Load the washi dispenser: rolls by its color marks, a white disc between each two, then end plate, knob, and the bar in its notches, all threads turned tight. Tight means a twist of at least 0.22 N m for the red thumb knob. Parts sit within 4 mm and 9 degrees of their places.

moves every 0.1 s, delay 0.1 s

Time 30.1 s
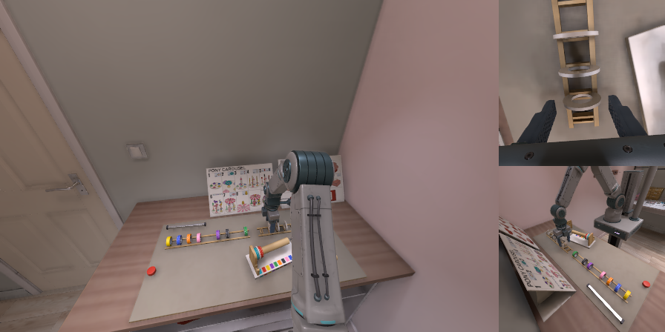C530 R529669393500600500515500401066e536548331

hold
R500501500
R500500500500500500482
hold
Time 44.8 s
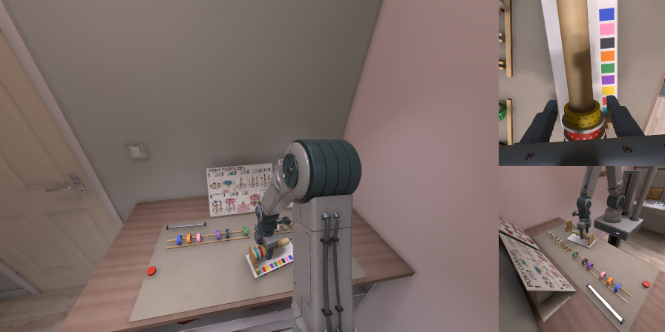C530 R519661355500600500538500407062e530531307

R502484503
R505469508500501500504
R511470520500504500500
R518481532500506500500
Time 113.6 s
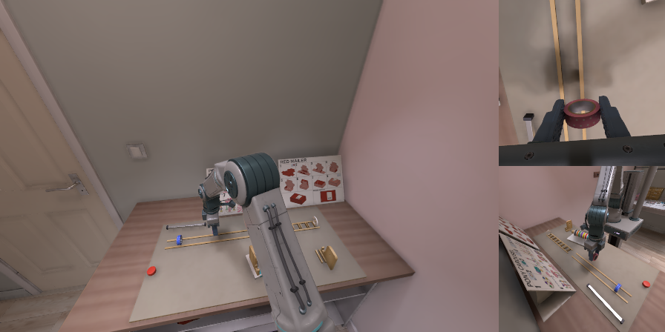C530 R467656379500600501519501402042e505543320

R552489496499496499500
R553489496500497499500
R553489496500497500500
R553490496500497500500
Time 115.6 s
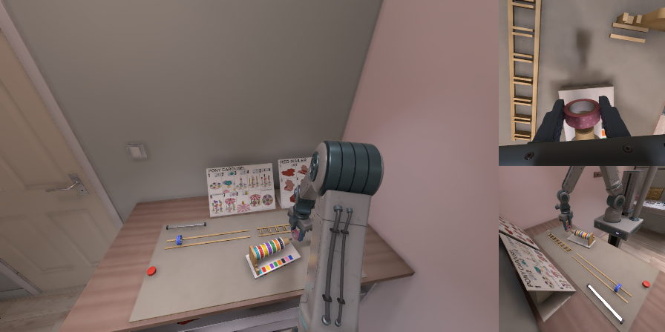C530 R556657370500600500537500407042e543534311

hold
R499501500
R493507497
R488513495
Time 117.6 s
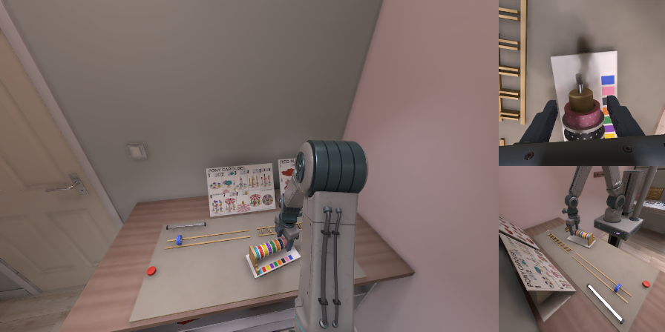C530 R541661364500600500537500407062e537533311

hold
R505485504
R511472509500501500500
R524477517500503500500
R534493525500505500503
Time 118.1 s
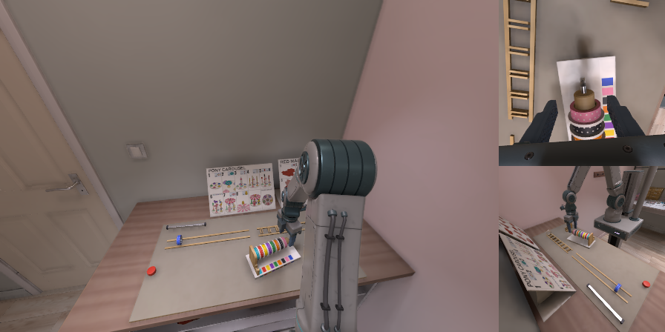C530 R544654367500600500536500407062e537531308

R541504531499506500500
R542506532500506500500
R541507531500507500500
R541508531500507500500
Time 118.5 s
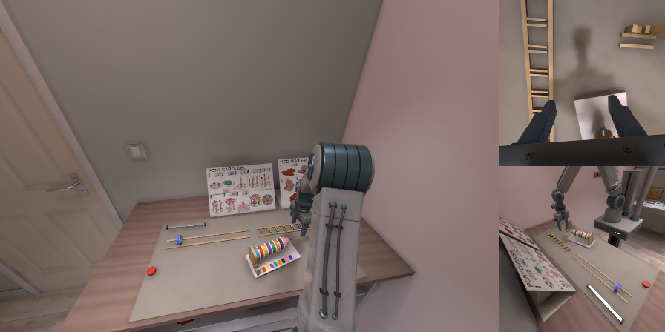C530 R561655379500600500528500404065e544536315

R541508532500506500500
R541508531501506500500
R541508531501506499500
R540507530500506499500
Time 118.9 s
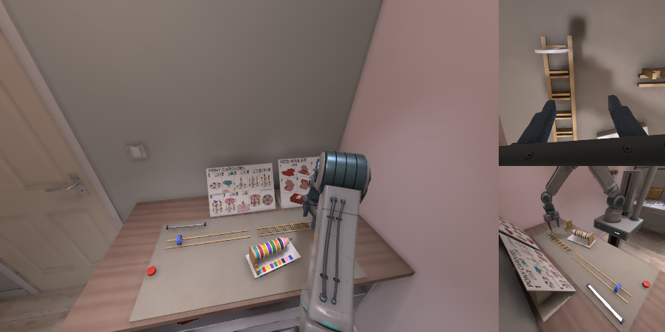C530 R579658392499600500519500402065e553546326

R535506527500505500500e515526521
R529506522501504500500
R516503513
R506501504
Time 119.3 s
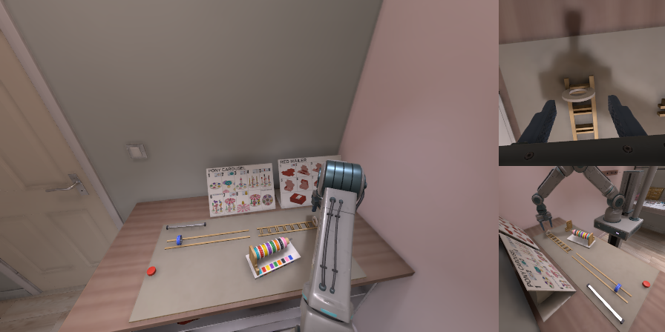C530 R593661403500600500512500401065e559557335

hold
hold
R496512501500499500500
R492523501500498500500
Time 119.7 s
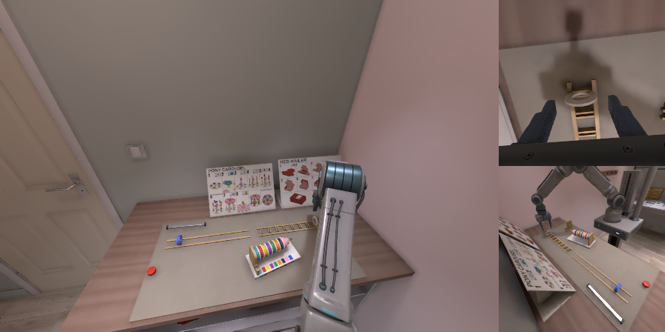C530 R594661403500600500512500401065e560558335

R493528500
R497523500500499500500
R499514499
R500506500
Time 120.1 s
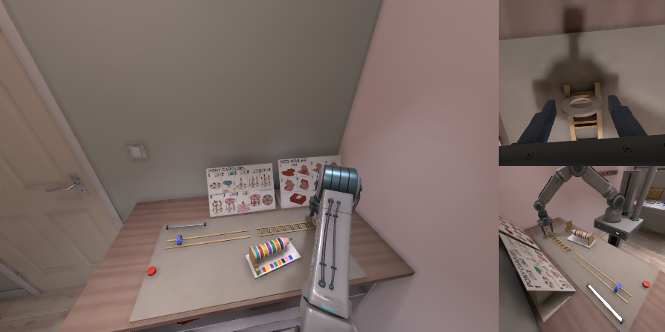C530 R591672403500600500514500401065e561562338

hold
hold
R500500500500500500483
hold
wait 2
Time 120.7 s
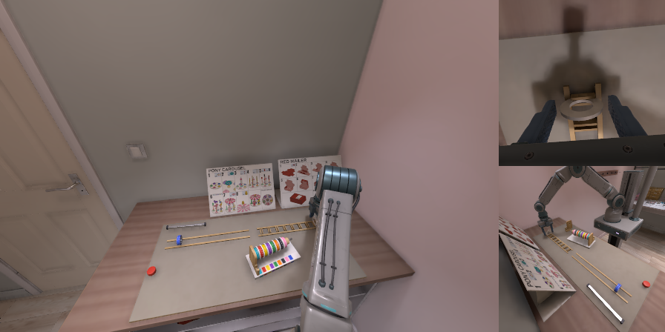C530 R591672403500600500514500401065e561563339

hold
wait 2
R500499500500500500495
hold
hold
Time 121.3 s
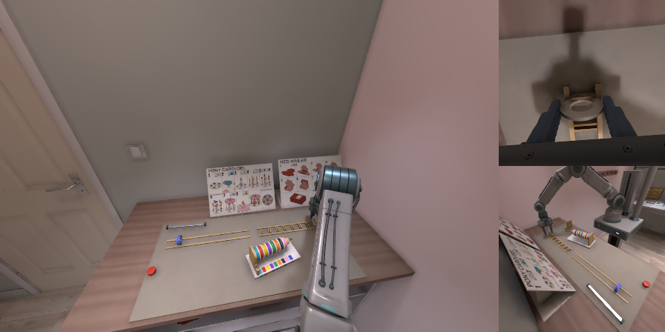C530 R591672403500600500514500401051e561562339

hold
R500483500
R498466498
R487464488500498500500
R474475477500495500500
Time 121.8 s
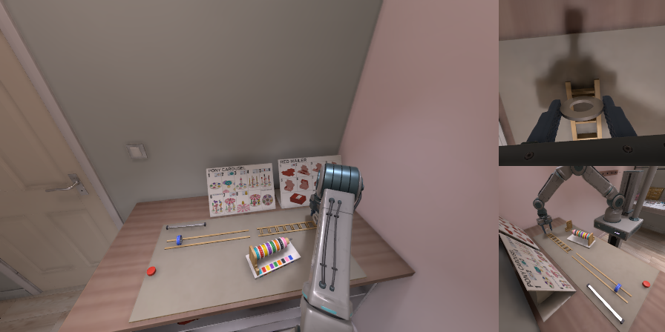C530 R591665403500600500514500401051e560559336

R465488469500493500500
R462496465500493500500
R461500464499493500500
R460501464499493500500
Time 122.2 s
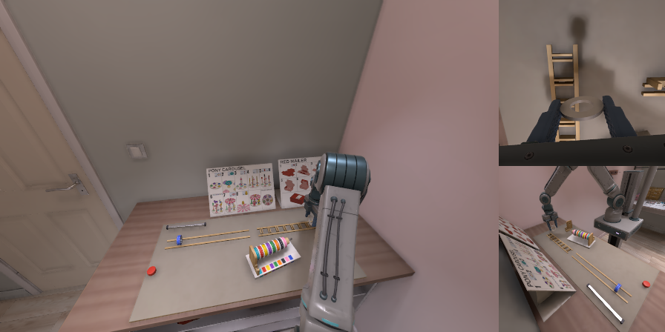C530 R578659391500600501523501403051e553546326

R460501464500493500500e480480479
R462501464500493500500e480482479
R466500468499494501500
R472500474499495501500
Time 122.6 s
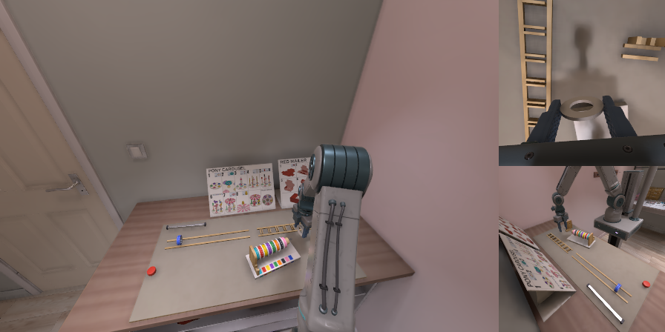C530 R561659376501600501533500406051e545537317

R484500486500497500500
R494501495
hold
hold
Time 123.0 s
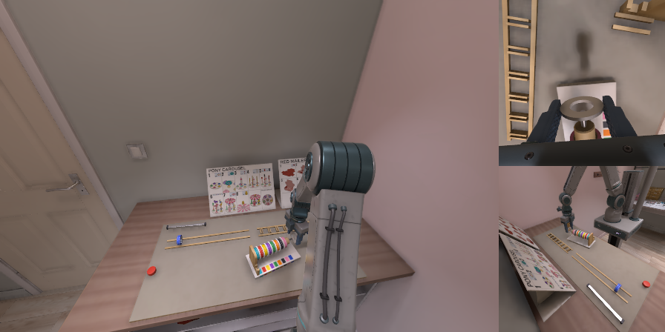C530 R553659369500600500537500407051e542534313

R492502496
R485504493
R484503493
R487501495
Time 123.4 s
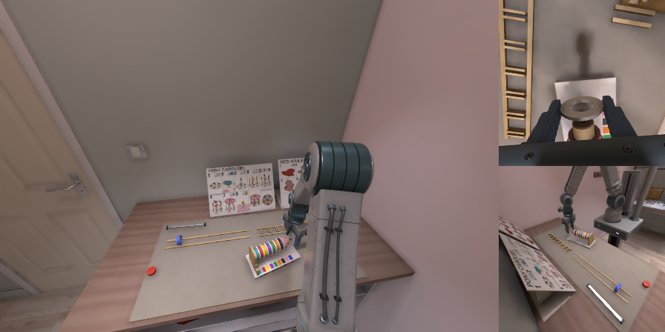C530 R550660368500600500537500407051e541534313

R489500496
R489500496
R490500495
R491500495
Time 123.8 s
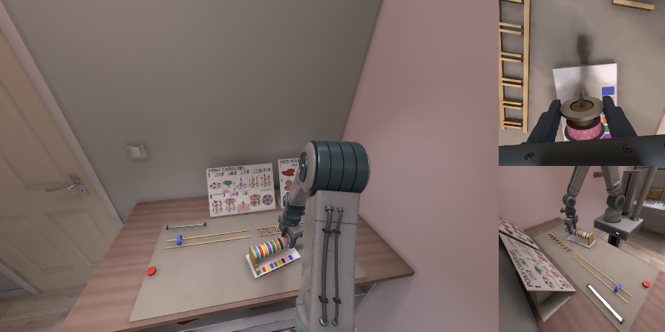C530 R545661366500600500537500407051e538533312

R494500497
R497500499500500500513
hold
hold
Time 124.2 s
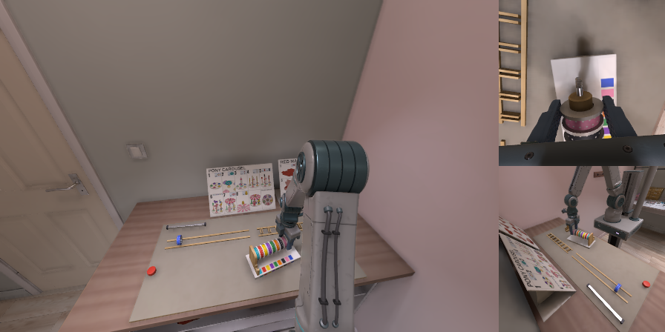C530 R542661365500600500537500407063e537533311

R500500500
hold
hold
R497482500
R492465501500500500495
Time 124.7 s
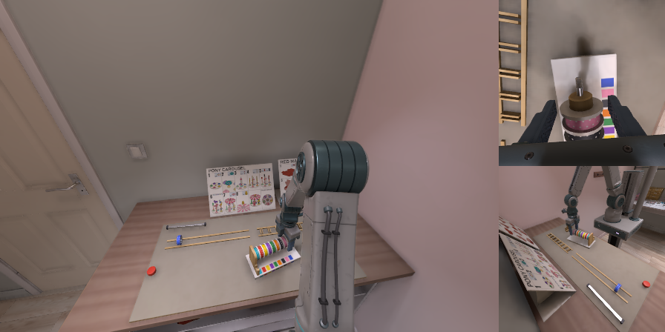C530 R542660364500600500537500407064e537533311

R478462502500501500500
R463473504499502500500
R452488506499503500500
R447500506500503500500
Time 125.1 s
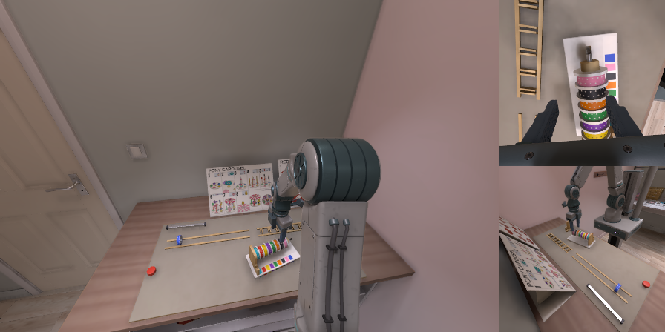C530 R531647366500600500535500407059e533529302

R446506505500503500500
R446507506500503501500
R446507505500503501500
R446507505500503500500
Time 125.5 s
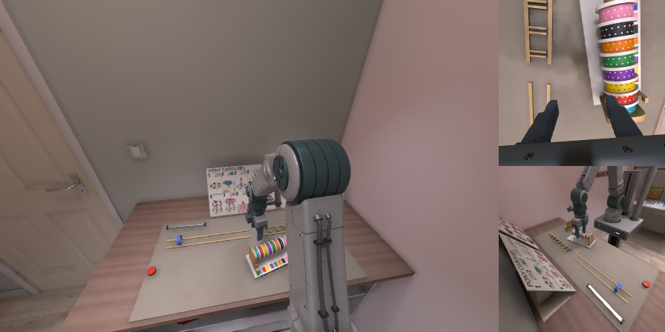C530 R508649369500600500531500405059e526530306

R447507506500503500500
R447507506501503500500
R447507505501504501500
R446507505500503501500e470514511
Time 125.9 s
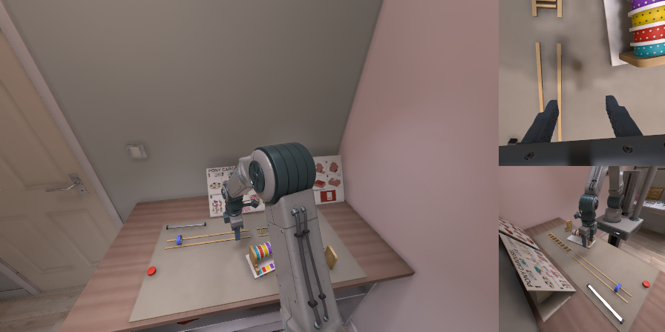C530 R485652371501600500527500404059e516535312

R446507506500503500500
R446507506500503500500
R447507505500503500500
R447507505500503501500
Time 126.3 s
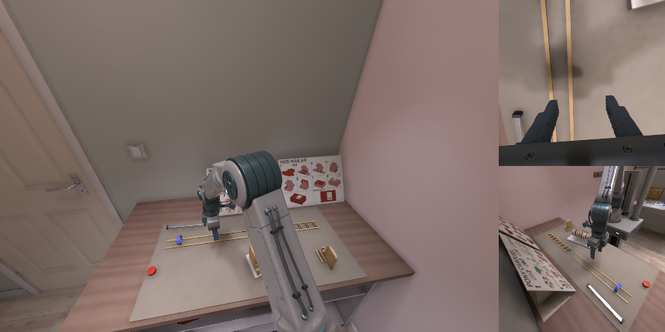C530 R463655374500600500522500402059e503542317

R446507505501503501500
R447506506501503500500
R447506506500503500500
R449508506500503501500
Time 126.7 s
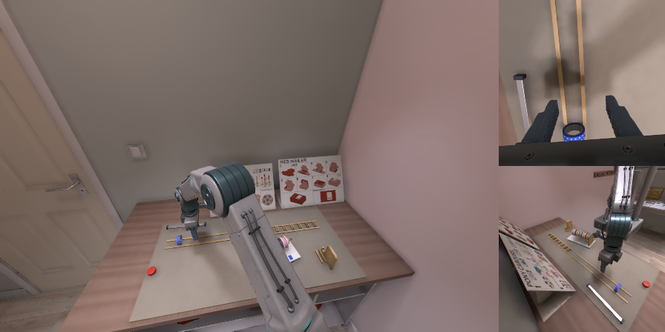C530 R440657377501600500518500402059e491551321

R457512504500503501500
R469515503
R484511502500501500500
R495504501
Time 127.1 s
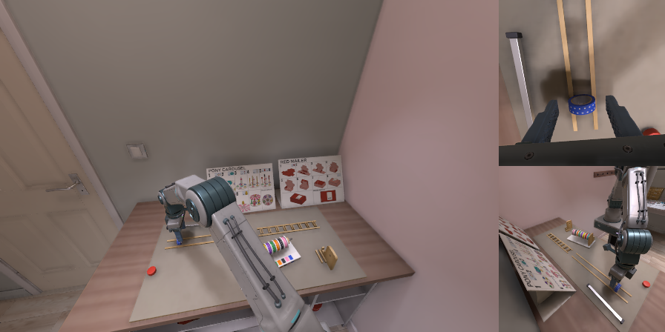C530 R424663378500600499514499401059e480563324

hold
hold
R496511499
R493522498
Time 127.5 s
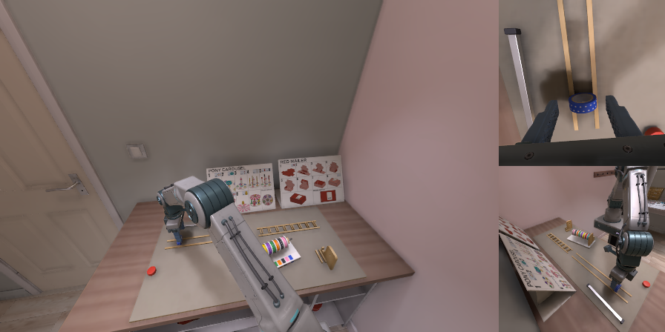C530 R423663379500600500514500401059e479564324

R494526498
R498522500
R500513500
R500506500
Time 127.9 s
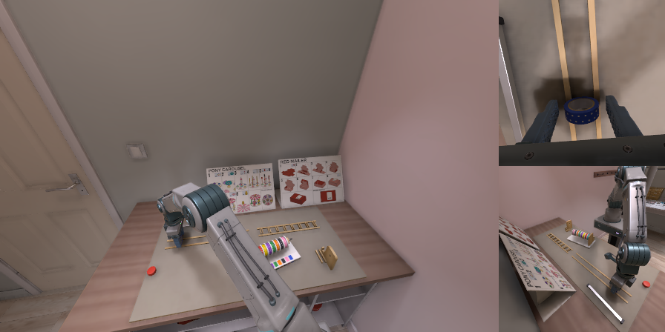C530 R421673378500600500514500401059e476570326

hold
hold
R500500500500499500482
hold
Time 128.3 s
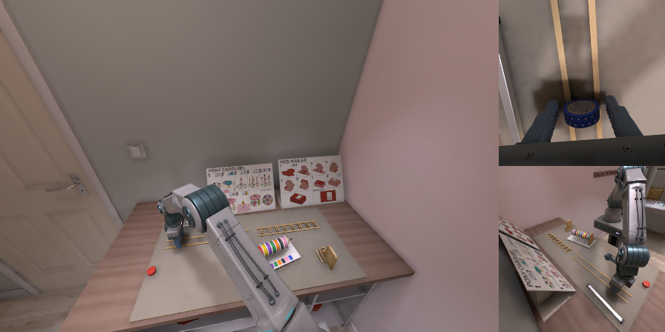C530 R421674378500600500514500401059e475571326

hold
R501499500
hold
hold
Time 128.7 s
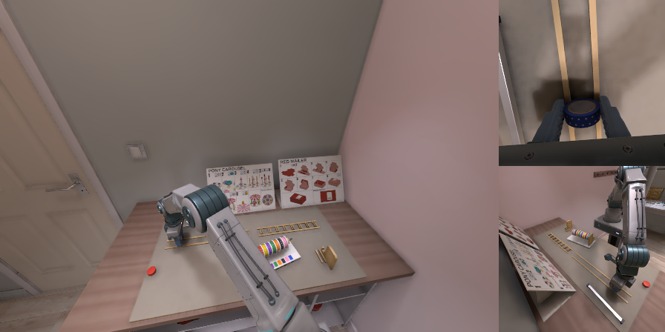C530 R421674378500600500515500401043e475571326

hold
R501481500
R505463500
R521459499
R539470498500498500500
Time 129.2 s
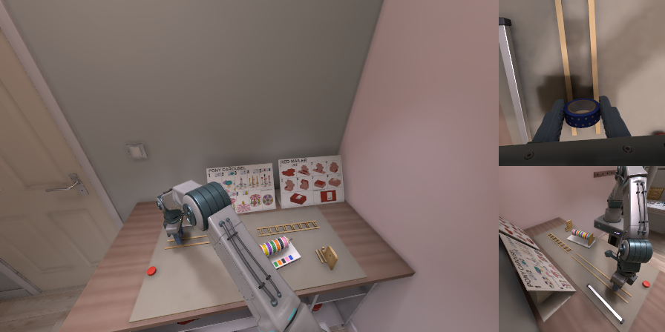C530 R422666378500600500515500401043e478566325

R550480499500497500500
R555487498500497500500e531469491
R557490497500497500500
R557490497500497500500
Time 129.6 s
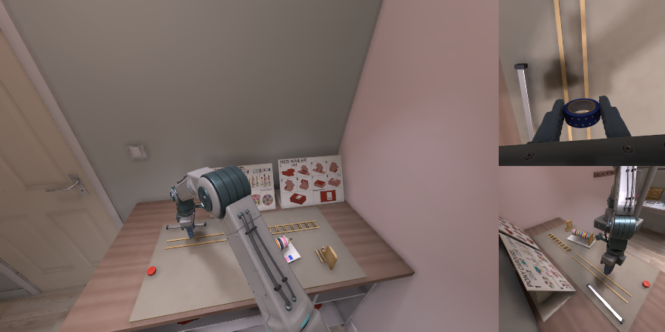C530 R441657377500600500518500402043e490552321

R557490498500497500500
R557491498499497499500
R556491497499497499500
R556490497
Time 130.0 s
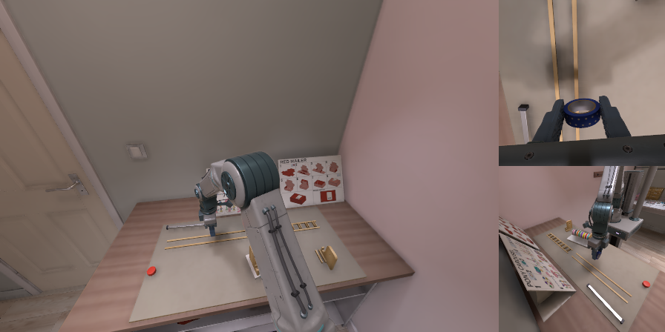C530 R465653376500600500522500403043e504542317

R557490498500498500500
R557491498500497500500
R557491498500497500500
R556490497500497499500
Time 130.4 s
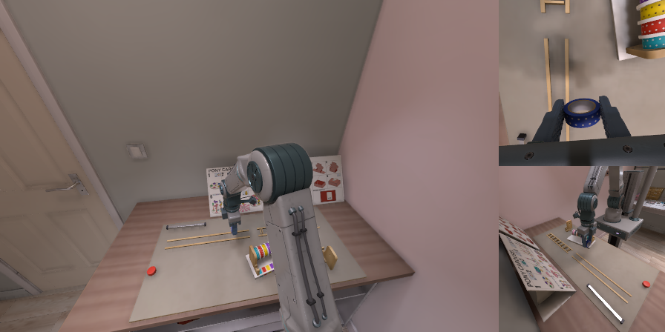C530 R489649374499600500526500403043e517535312

R556490497500497499500
R556491498500497500500
R557491498500497500500
R557491498499497499500
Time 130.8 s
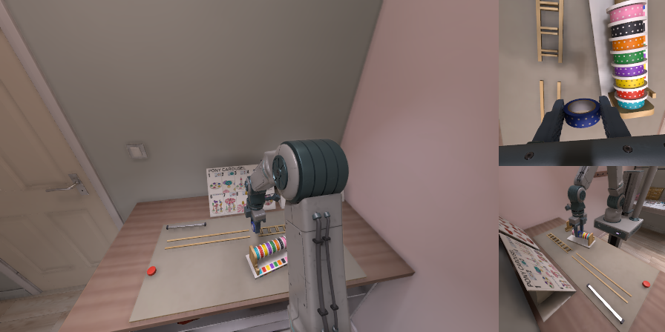C530 R513645373500600501530501405043e527531306

R556490498499497499500
R556491498500497500500
R557494497500497500500e513498494
R555499497
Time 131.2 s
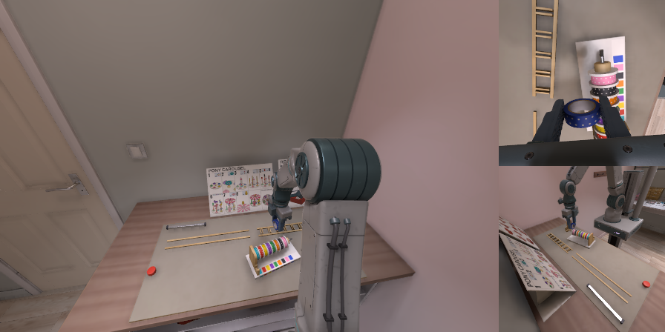C530 R537641372500600500535500406043e535529302

R542514498500498500500
R528530499
R513539500
R503537500
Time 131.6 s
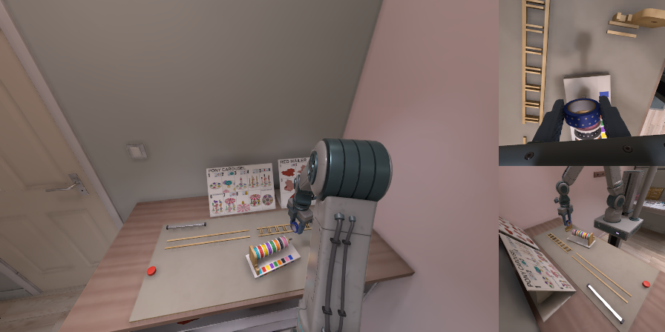C530 R555646370499600500537500407043e540531306

R500523499
hold
hold
hold
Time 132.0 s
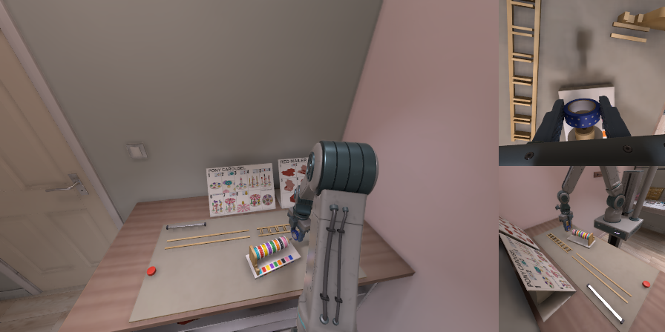C530 R556657370500600500537500407043e542534312

R493507498
R486514495
R484513494
R487507495
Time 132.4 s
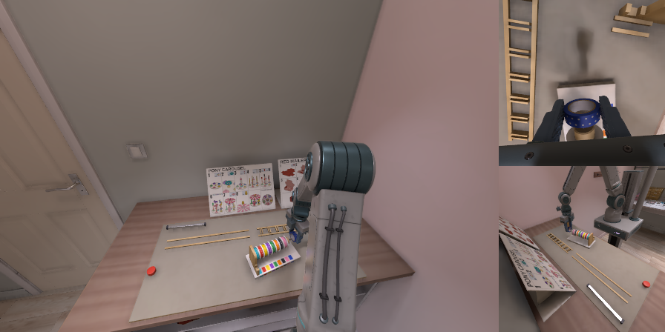C530 R553659369500600500537500407043e541534313

R489502495
R490500496
R489500496
R490500496
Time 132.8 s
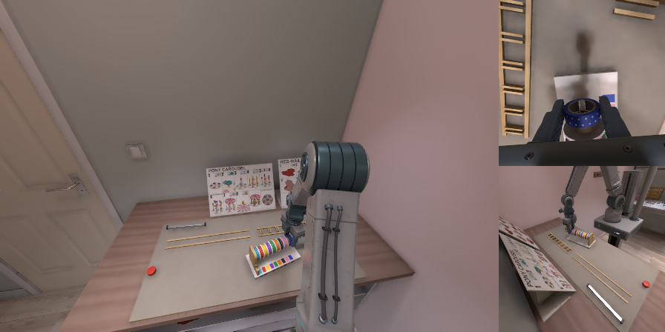C530 R548661367500600500537500407043e539534313

R494500497
R497500499500500500519
hold
hold
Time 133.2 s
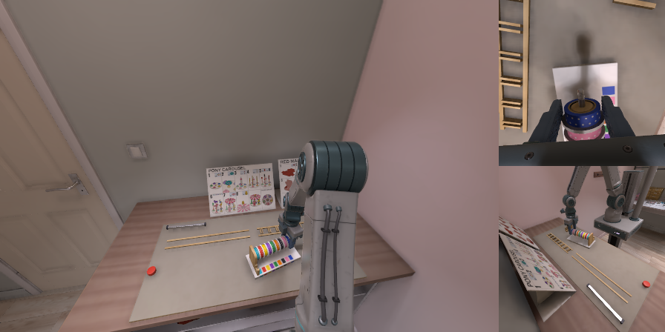C530 R545661366500600500537500407062e538534312

hold
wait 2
R505485498500502500500
R509471496500507500500
R511474495500521500500
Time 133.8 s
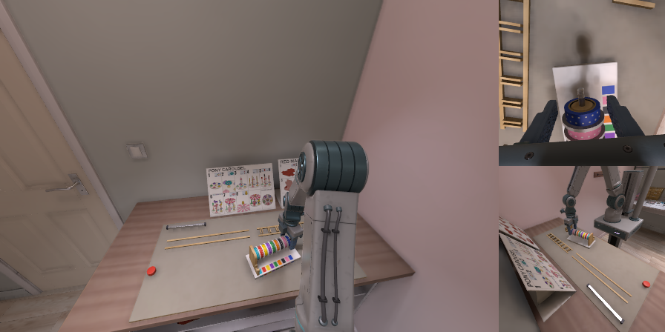C530 R546659366500600500537500407062e538533310

R511487496500534500516
R512495497500541500500
R513497495500542500500
R514498493500542500500
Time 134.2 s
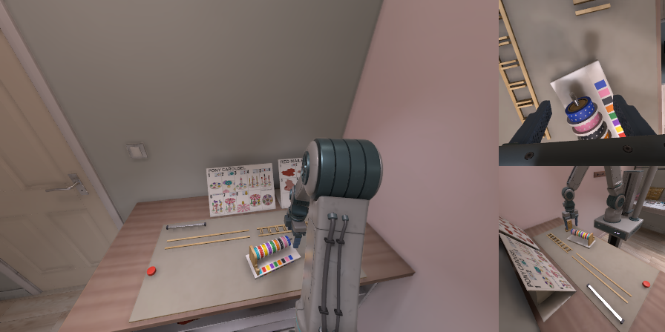C530 R550652364500600500494500400078e537530304

R515500494499542500500
R516500494499543500500
R516500494500543499500
R516500493500542499500
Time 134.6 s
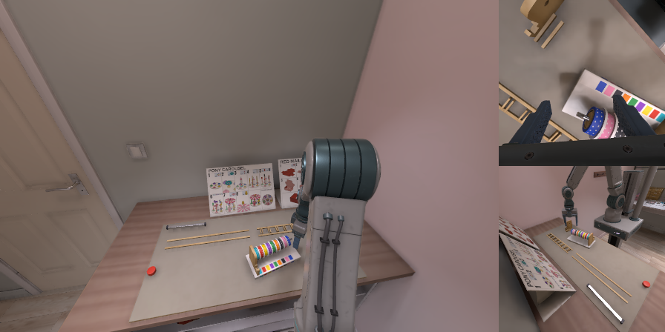C530 R557651361499600500437500422078e536530304

R516500493500542500500
R517500494500542500500e495501503
R517500494500542500500
R516500494500542500500
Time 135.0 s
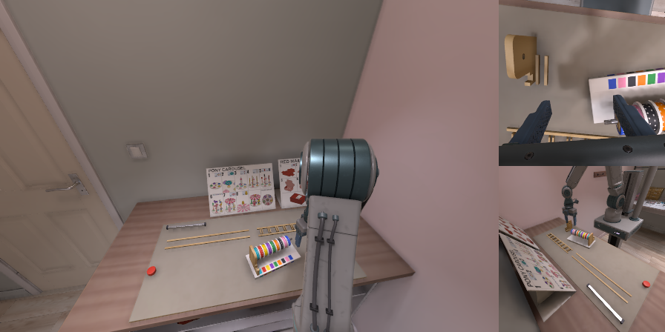C530 R564651358500600500403500474078e535530305

R516500493500542499500
R516500493500542499500
R516500494500542500500
R516500494500542500500
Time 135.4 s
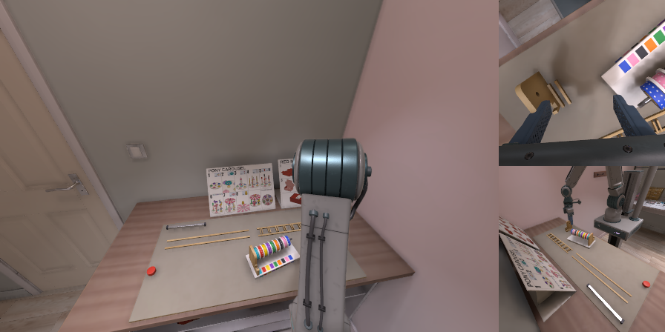C530 R570651356500600500406500535078e534530306

R516500494500542500500
R516500493500542500500
R516500494500541499500
R514500495500537499500
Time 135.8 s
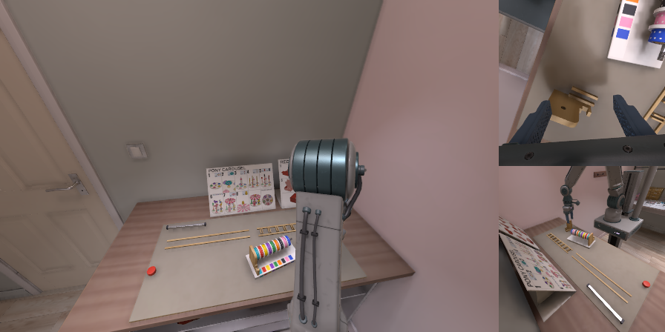C530 R577652353500600500444500583078e533532309

R511500495500531500500
R507500497500519500500
R503500499
hold
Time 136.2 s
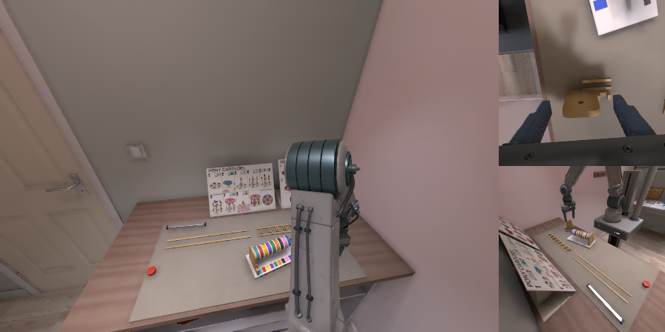C530 R582652351500600500486500599078e532533311

hold
R508509500
R515517500501499500500
R514521501
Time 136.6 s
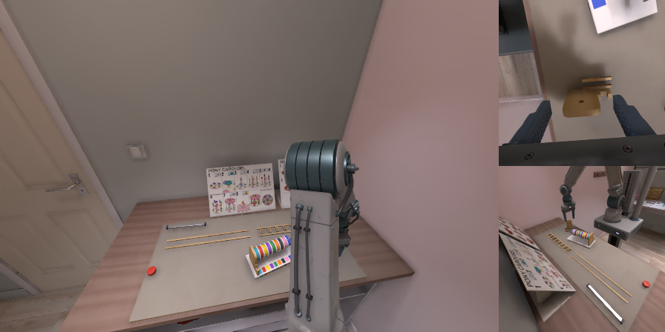C530 R583653351500600500486500599078e533534313

R509520500e508511518
R503519500
R501518500
R500512500
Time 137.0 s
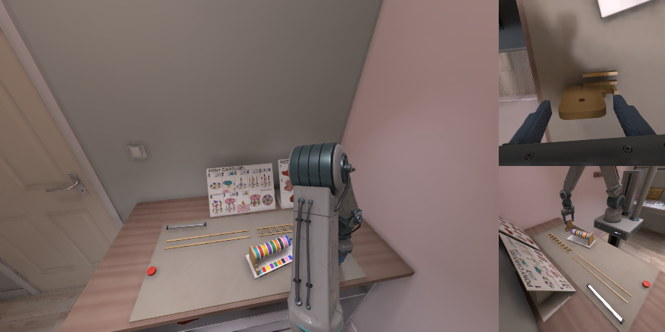C530 R587662351500600501485500599078e537538320

R500505500
hold
hold
R500500500500500500477
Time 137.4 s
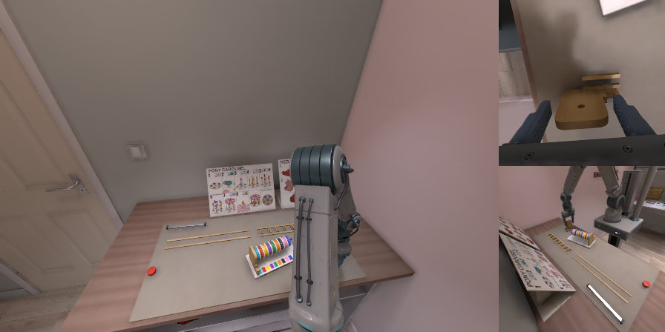C530 R587665351500600501485499599078e538540322

hold
hold
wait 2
R500500500500500500495
hold
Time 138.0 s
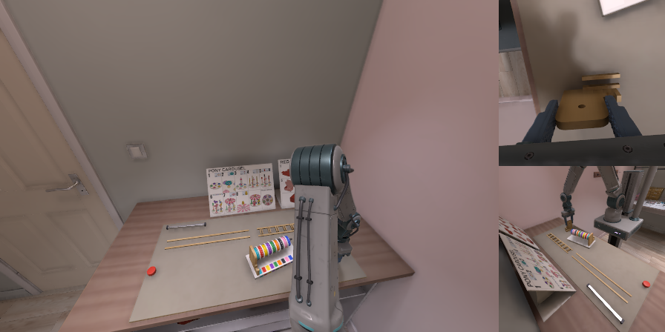C530 R587665351500600501485499599058e538540322

hold
R499482501
R497466502500497500500
R493470503500484500500
R492485505500470500500
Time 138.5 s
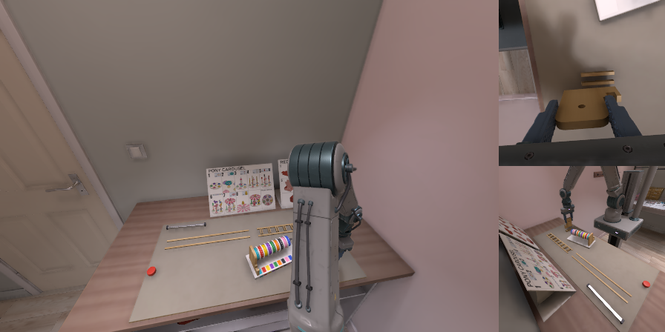C530 R586656352500600501481499598058e535537317

R491495508499462500500
R489497508500460500500
R487498508500460500500
R487499507500461501500
